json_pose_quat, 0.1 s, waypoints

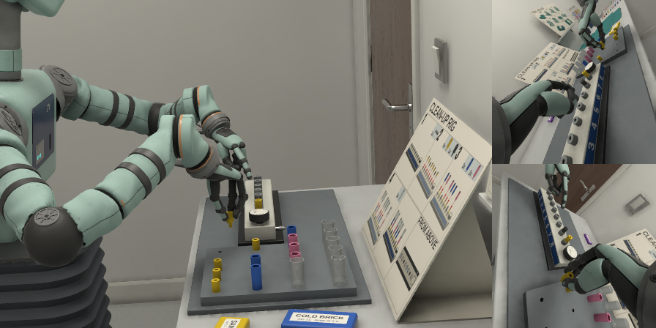R 484 -198 95, 5 4 -100, 77 64 6, 6, tips 12 28 104, 21 46 106, 5 47 105. L 499 42 95, 17 -20 -97, -62 74 -26, 0, tips 28 -65 80, 24 -92 102, 5 -34 53. Base. Camera 549 -1659 576, -2 97 -26, 100 0 -7
{"right": {"position": [0.484, -0.198, 0.095], "rotation": [0.015, 0.424, 0.905, 0.028], "gripper": 0.006, "thumb": [0.012, 0.028, 0.104], "index": [0.021, 0.046, 0.106], "middle": [0.005, 0.047, 0.105]}, "left": {"position": [0.499, 0.042, 0.095], "rotation": [0.046, -0.336, 0.933, -0.122], "gripper": 0.000, "thumb": [0.028, -0.065, 0.080], "index": [0.024, -0.092, 0.102], "middle": [0.005, -0.034, 0.053]}, "base": [0.000, 0.000, 0.000]}

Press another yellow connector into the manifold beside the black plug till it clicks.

{"right": {"position": [0.507, -0.128, 0.109], "rotation": [0.017, 0.424, 0.905, 0.030], "gripper": 0.000, "thumb": [0.014, 0.038, 0.101], "index": [0.019, 0.038, 0.103], "middle": [0.005, 0.041, 0.102]}, "left": {"position": [0.498, 0.043, 0.095], "rotation": [0.046, -0.338, 0.932, -0.122], "index": [0.024, -0.092, 0.103]}}
